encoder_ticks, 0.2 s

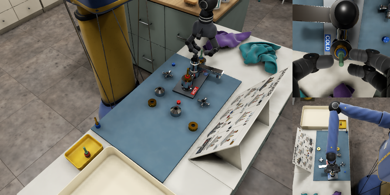R joints 96 8 -112 110 -68 -1 -7, 598 110 127, -1 0 -100, -95 -30 1, 25, tips 0 -24 159, 15 22 160, -15 23 161. Torso joints 854. Camera 1189 -670 885, -54 39 -74, 64 76 -7
3142,2144,776,3297,1271,2036,1963,25,0,-24,159,15,22,160,-15,23,161,854

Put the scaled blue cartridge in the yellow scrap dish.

3125,2141,764,3291,1280,2010,1960,25,0,-24,159,15,23,160,-15,23,160,855
